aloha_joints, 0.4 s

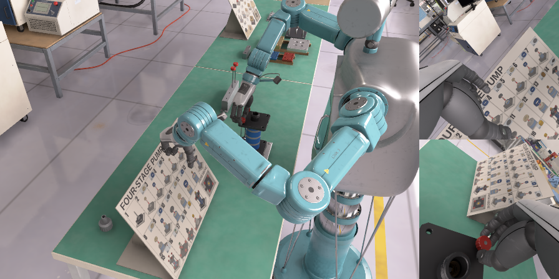R joints 107 31 -114 114 77 -35 23, 422 -21 986, 0 -1 -100, 39 92 -1, 15, tips 13 33 123, 24 65 125, 6 61 124. L joints 64 70 -37 96 88 -76 2, 506 386 1108, -5 -13 -99, -94 34 0, 44, tips 15 -6 124, 15 -87 125, 6 -44 74. Torso joints 338. Base. Camera 190 1106 1783, 24 -75 -62, -95 -30 0
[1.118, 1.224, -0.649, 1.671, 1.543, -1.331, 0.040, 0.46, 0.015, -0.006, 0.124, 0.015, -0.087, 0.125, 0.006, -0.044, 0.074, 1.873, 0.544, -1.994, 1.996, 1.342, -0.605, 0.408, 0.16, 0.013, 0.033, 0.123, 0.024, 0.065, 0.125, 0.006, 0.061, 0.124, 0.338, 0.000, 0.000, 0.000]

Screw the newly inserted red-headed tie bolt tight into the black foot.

[1.112, 1.225, -0.649, 1.669, 1.545, -1.326, 0.035, 0.46, 0.015, -0.006, 0.124, 0.015, -0.087, 0.125, 0.006, -0.043, 0.074, 1.786, 0.467, -1.892, 2.148, 0.849, -1.090, 1.392, 0.00, 0.019, 0.048, 0.118, 0.023, 0.059, 0.123, 0.006, 0.057, 0.122, 0.339, 0.000, 0.000, 0.000]
